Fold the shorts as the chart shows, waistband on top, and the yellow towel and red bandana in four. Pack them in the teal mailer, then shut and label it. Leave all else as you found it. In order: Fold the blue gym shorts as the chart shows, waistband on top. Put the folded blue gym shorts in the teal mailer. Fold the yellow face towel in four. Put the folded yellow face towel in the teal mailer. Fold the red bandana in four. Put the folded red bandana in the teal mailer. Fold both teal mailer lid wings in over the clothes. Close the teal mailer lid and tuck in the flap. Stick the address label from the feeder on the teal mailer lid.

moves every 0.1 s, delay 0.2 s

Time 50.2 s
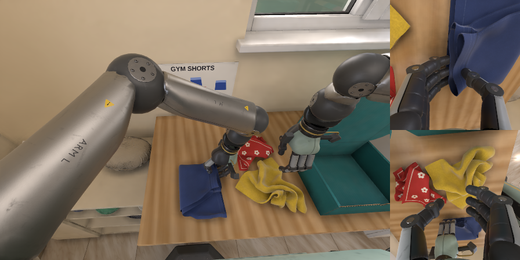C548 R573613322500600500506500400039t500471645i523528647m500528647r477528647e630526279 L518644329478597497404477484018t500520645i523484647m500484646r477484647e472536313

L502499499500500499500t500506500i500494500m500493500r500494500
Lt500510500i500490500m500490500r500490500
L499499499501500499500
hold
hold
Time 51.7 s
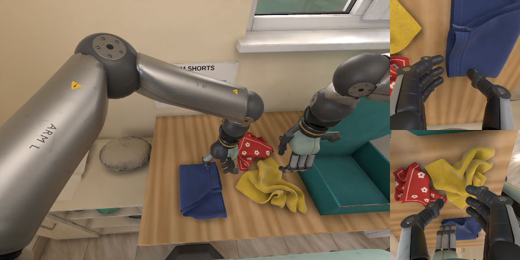C548 R573613322500600500506500400039t500471645i523528647m500528647r477528647e630526279 L518634329488599498402488487042t500531645i523471647m500471647r477471647e461529316

L476485493500501498500e471485501
L468485491499502498500
L461485490500502498500
L456486489500501498500
L453487488500501498500
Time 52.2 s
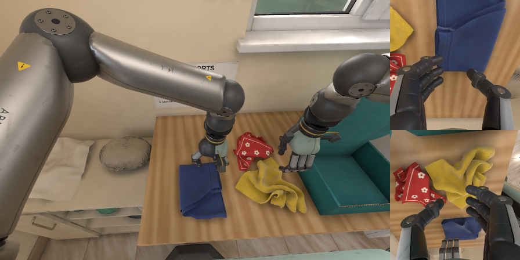C548 R573613322499600500506500400039t500471645i523528647m500528647r477528647e630526279 L508625326493600499401493490042t500531645i523471647m500471647r477471647e446522316

L452488488500502498500e448491490
L452490488500502498500e450490486
L453491488500501498500e450493483
L456493490500501498500e453498482
L458495491499501498500e455500480
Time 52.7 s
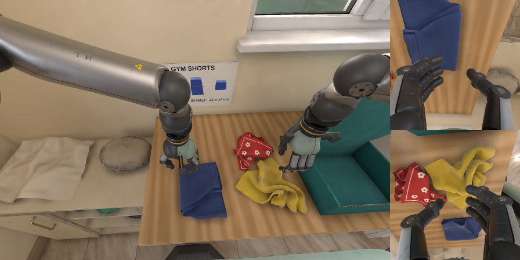C548 R573613322499600500506500400039t500471645i523528647m500528647r477528647e630526279 L483619320498600500400498493042t500531645i523471647m500471647r477471647e417516312

L462496492499501498500
L463498493500500498500
L465498493
L465498493500500499500
L465498493500500498500
